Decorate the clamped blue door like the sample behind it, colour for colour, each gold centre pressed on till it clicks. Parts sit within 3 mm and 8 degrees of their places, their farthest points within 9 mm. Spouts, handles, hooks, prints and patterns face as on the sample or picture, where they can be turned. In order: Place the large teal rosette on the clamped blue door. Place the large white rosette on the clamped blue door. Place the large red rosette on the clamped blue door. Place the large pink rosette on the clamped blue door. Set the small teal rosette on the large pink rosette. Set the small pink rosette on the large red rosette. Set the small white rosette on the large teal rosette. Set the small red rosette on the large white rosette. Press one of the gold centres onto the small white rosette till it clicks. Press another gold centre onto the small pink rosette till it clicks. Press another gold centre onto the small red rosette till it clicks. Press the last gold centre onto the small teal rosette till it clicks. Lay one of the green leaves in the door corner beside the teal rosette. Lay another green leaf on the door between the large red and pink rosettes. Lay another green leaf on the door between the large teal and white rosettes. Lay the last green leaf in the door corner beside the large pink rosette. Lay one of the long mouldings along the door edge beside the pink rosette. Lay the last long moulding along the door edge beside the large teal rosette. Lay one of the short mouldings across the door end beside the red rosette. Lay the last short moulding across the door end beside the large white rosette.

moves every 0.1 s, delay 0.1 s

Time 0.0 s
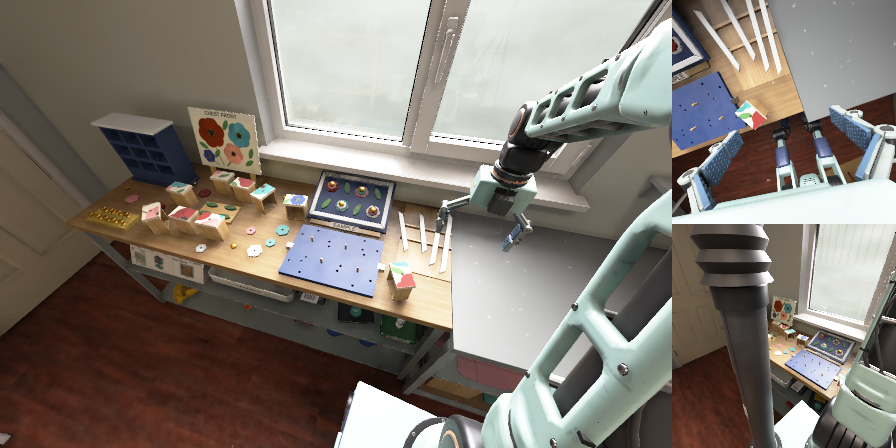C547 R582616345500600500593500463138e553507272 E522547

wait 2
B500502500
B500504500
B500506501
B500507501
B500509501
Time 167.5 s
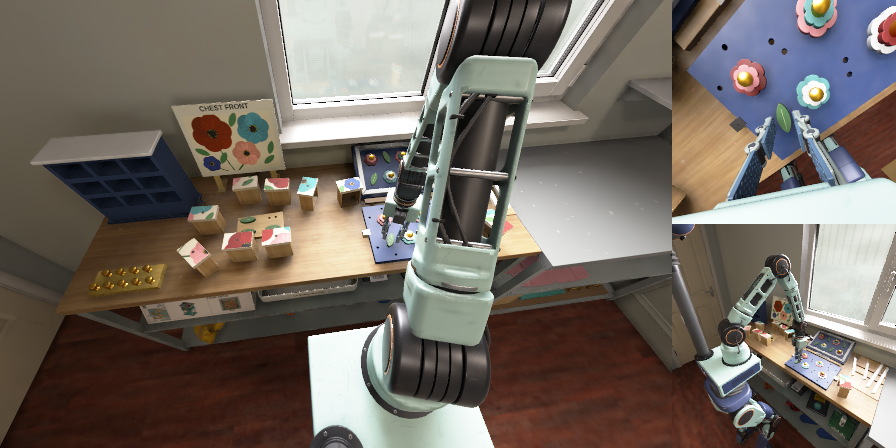C554 R547672362500600500595500470024e540523324 E492554

hold
hold
hold
hold
R500504500
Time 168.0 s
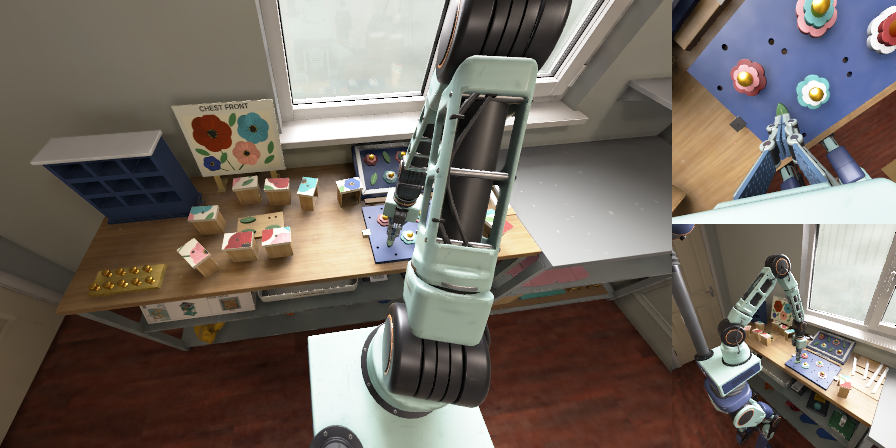C554 R547672362500600500595500470000e540523324 E492554

R500507500
R500508500
R500508499
R500509499
R500512499
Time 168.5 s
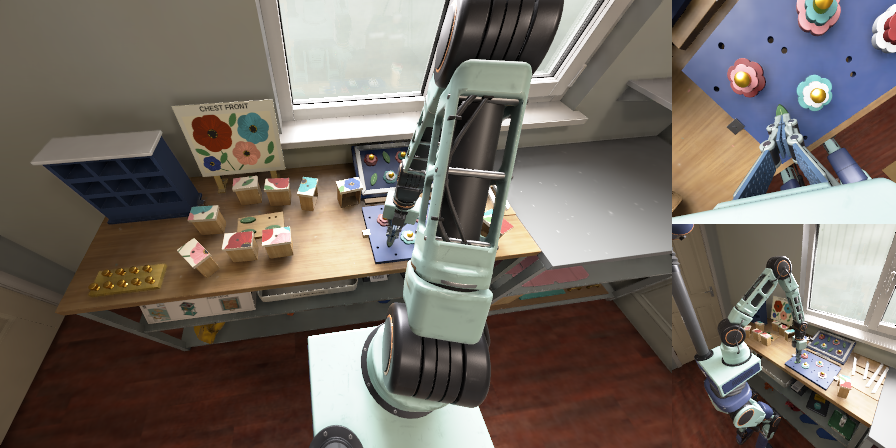C554 R547675362500600500595500470000e540525327 E492554

R500515498
R500517498
R500518498
R500517498
R500512499
R500506499
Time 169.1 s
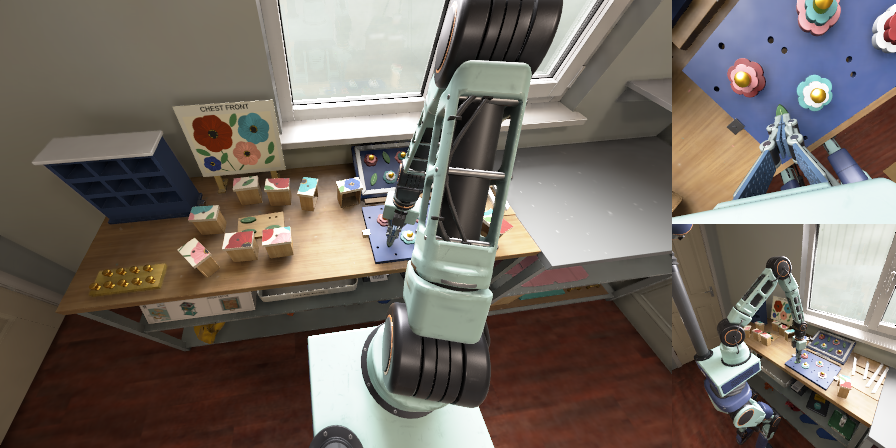C554 R548675363500600501595500470000e541525327 E492554

R500503500
R500500500
hold
hold
hold
R499489500500501500500
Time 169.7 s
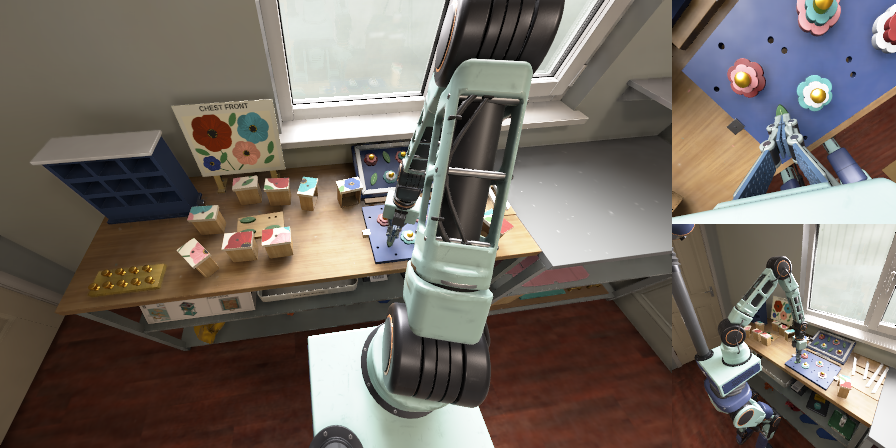C554 R547674362500600500595500470000e540524326 E492554

R496479500500501500497
R483473501500504500506
R468473502500508500508
R456479503500511500500
R451487503499512500504
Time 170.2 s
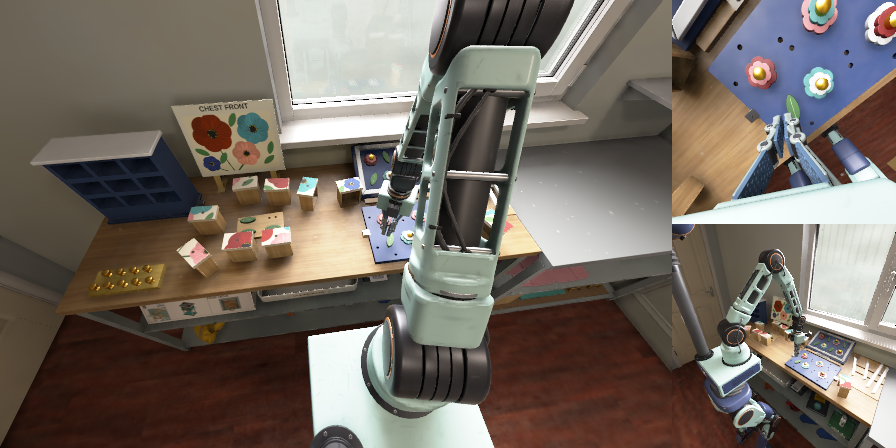C554 R538662362500600501592500462006e530516317 E492554

R449490504499513500500
R449491504500513500503
R448491504501512500500
R448491504500512501504
R449491504500513501500
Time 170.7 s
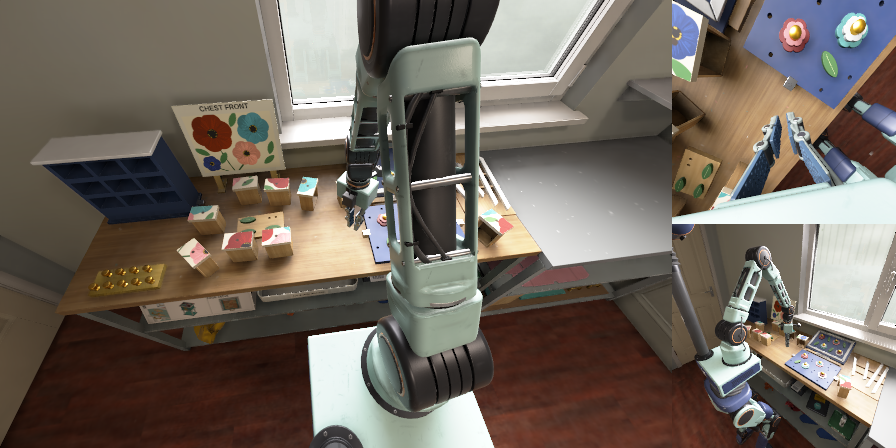C554 R509657364500600500581500441014e513515313 E492554

R450491504500513500503
R449491503500512500500
R449491504500512501504
R449491504500513501500
R449491504500513500504
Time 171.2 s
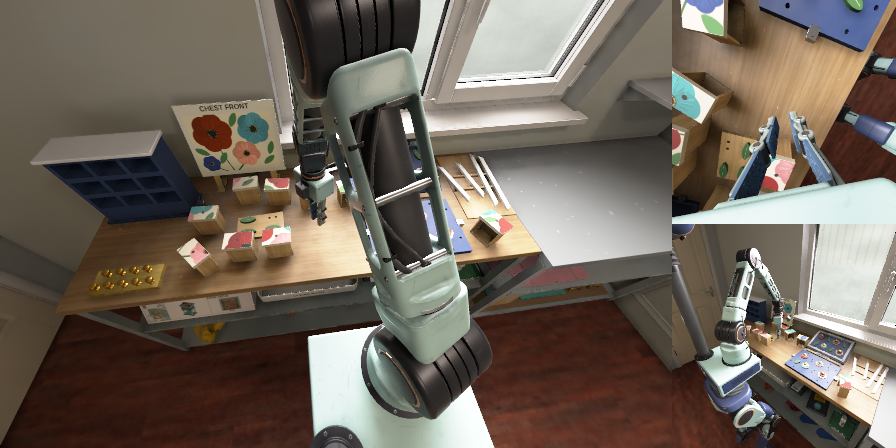C554 R481652366500600500564500423023e498518308 E492554

R448493503500513500500
R448495504500513501503
R448497504501513501500
R449499504501512500504
R449504503500512500500
